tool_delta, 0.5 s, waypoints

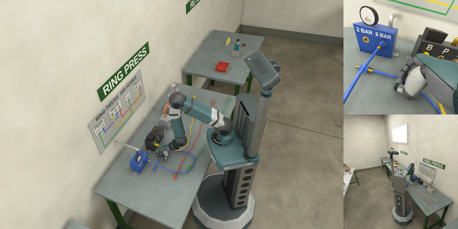R -181 1477 1070, -29 88 -37, -79 -1 61, 0, tips 18 36 106, 19 50 108, 6 43 65. Base. Camera 1473, -5 70 72, 100 7 0

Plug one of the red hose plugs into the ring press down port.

R503500491502499502500t504527481i507475476m500501498
